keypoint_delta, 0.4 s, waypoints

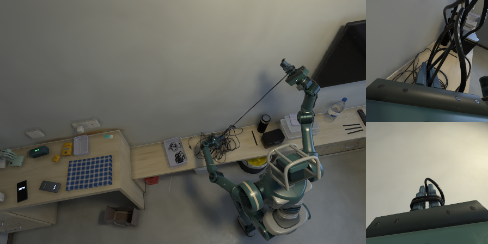R 470 1002 919, -73 -42 55, 42 -90 -12, 9. L 203 1868 928, 73 40 56, 61 0 -80, 5. Base. Camera 1998, -6 86 50, 100 7 0

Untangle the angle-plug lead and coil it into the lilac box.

R512492500504493498496508500 L498505498496501505502501496 B500500500
